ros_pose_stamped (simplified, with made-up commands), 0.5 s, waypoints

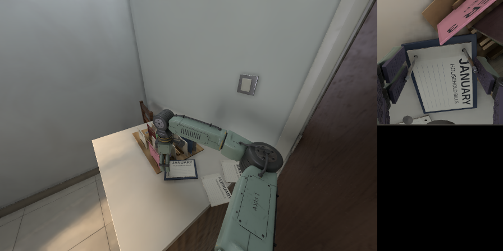R 675 214 75, 4 5 -100, 99 12 4, 85. Base. Camera 245 18 553, 85 17 -50, 20 -98 0
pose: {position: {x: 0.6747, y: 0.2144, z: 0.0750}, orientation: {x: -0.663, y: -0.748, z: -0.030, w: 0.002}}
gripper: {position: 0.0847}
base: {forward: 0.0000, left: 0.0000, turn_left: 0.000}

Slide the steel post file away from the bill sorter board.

pose: {position: {x: 0.6747, y: 0.2143, z: 0.0749}, orientation: {x: -0.663, y: -0.748, z: -0.030, w: 0.001}}
gripper: {position: 0.0788}
